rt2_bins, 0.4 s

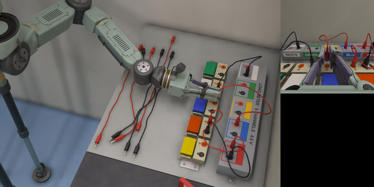R 877 -41 81, 94 -32 -8, -32 -95 0, 12. Base. Camera 621 -873 1084, 1 64 -77, 100 -2 -1

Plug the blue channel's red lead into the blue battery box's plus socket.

0 128 127 125 126 121 129 235 128 128 128
